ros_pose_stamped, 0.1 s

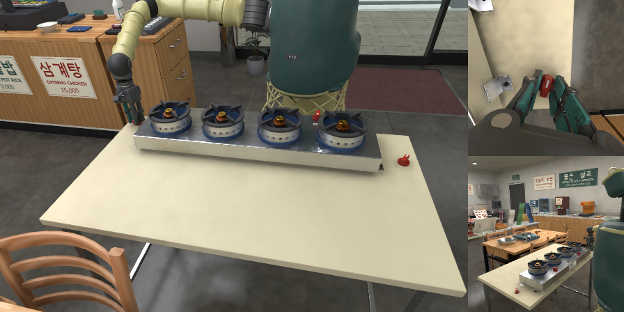R 647 -519 28, -1 0 -100, -10 -100 0, 24. Base. Camera 1388 394 665, -67 -40 -62, -47 88 -6
pose: {position: {x: 0.6474, y: -0.5193, z: 0.0279}, orientation: {x: -0.999, y: 0.048, z: 0.003, w: 0.000}}
gripper: {position: 0.0244}
base: {forward: 0.0000, left: 0.0000, turn_left: 0.000}

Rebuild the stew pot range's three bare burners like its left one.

pose: {position: {x: 0.6476, y: -0.5194, z: 0.0278}, orientation: {x: -0.999, y: 0.048, z: 0.003, w: 0.000}}
gripper: {position: 0.0019}
base: {forward: -0.0001, left: 0.0000, turn_left: 0.000}
